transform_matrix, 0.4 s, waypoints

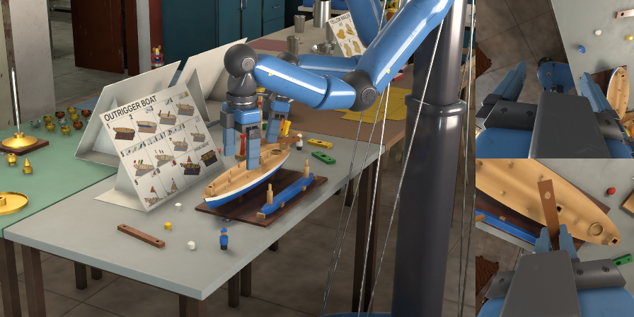R 277 -256 156, 18 -7 -98, -36 -93 0, 19. L 617 163 289, 0 0 -100, 0 -100 0, 94. Base. Camera 1439 1610 901, -46 -82 -35, -87 49 0
right matrix: 0.916 -0.360 0.176 0.277 -0.354 -0.933 -0.066 -0.256 0.188 -0.001 -0.982 0.156; gripper: 0.019
left matrix: 1.000 0.000 0.000 0.617 0.000 -1.000 0.000 0.163 0.000 0.000 -1.000 0.289; gripper: 0.094
base: 0.000 0.000 0.000

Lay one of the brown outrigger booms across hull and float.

right matrix: 0.664 -0.735 0.138 0.241 -0.720 -0.679 -0.146 -0.253 0.201 -0.002 -0.980 0.144; gripper: 0.009
left matrix: 1.000 0.000 0.001 0.617 0.000 -1.000 0.000 0.163 0.001 0.000 -1.000 0.289
